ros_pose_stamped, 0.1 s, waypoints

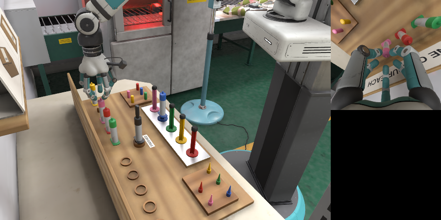R 727 95 135, 0 0 -100, 92 39 -1, 38, tips 0 -27 147, 26 -8 146, 16 22 147, -16 22 146, -26 -9 146. Base. Camera 554 879 588, -7 -82 -56, -100 8 1
pose: {position: {x: 0.7273, y: 0.0946, z: 0.1345}, orientation: {x: -0.551, y: -0.835, z: 0.003, w: 0.001}}
gripper: {position: 0.0377}
thumb: {thumb_x: 0.0000, thumb_y: -0.0267, thumb_z: 0.1467}
index: {index_x: 0.0256, index_y: -0.0080, index_z: 0.1464}
middle: {middle_x: 0.0159, middle_y: 0.0221, middle_z: 0.1467}
ring: {ring_x: -0.0157, ring_y: 0.0215, ring_z: 0.1462}
little: {little_x: -0.0256, little_y: -0.0085, little_z: 0.1464}
base: {forward: 0.0000, left: 0.0000, turn_left: 0.000}

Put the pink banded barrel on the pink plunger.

pose: {position: {x: 0.7278, y: 0.0957, z: 0.1032}, orientation: {x: -0.547, y: -0.837, z: 0.002, w: 0.000}}
gripper: {position: 0.0380}
thumb: {thumb_x: 0.0000, thumb_y: -0.0270, thumb_z: 0.1460}
index: {index_x: 0.0258, index_y: -0.0081, index_z: 0.1458}
middle: {middle_x: 0.0157, middle_y: 0.0218, middle_z: 0.1458}
ring: {ring_x: -0.0160, ring_y: 0.0220, ring_z: 0.1458}
little: {little_x: -0.0255, little_y: -0.0080, little_z: 0.1457}
base: {forward: 0.0002, left: -0.0005, turn_left: 0.000}
